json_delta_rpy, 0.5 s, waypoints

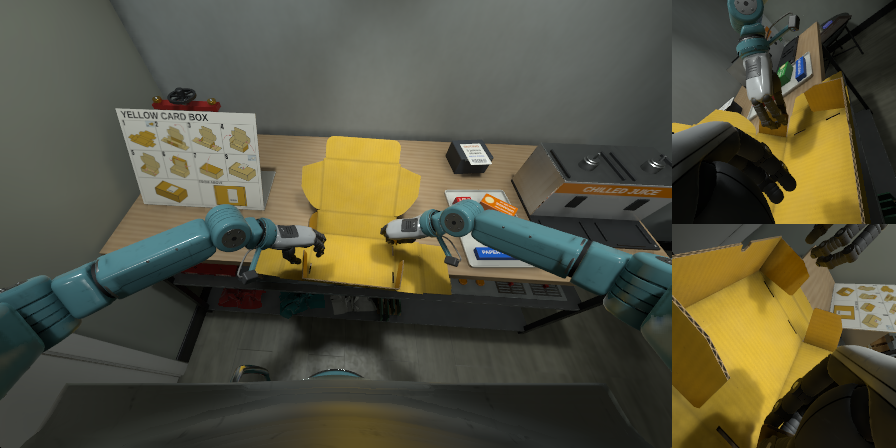R 495 -170 821, 30 -6 -95, 18 98 0, 7, tips 15 35 125, 21 55 126, 4 58 125. L 415 70 876, 6 -13 -99, -39 91 -14, 36, tips 15 -21 124, 21 -73 125, 4 -72 125. Base. Head 0 54. Camera 116 0 1431, 58 0 -81, 0 -100 0

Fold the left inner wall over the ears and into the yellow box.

{"right": {"position": {"x": 3.5, "y": 16.1, "z": -1.9}, "rotation": {"roll": 0.0, "pitch": 0.0, "yaw": -6.2}, "grip": 0.00, "thumb": {"thumb_x": 0.9, "thumb_y": 9.3, "thumb_z": -2.5}, "index": {"index_x": -0.4, "index_y": -9.6, "index_z": -2.8}, "middle": {"middle_x": 0.0, "middle_y": -4.8, "middle_z": -1.3}}, "left": {"position": {"x": 0.0, "y": -0.1, "z": -0.2}, "thumb": {"thumb_x": -0.6, "thumb_y": -0.3, "thumb_z": -0.2}, "middle": {"middle_x": 0.0, "middle_y": 0.2, "middle_z": 0.4}}}
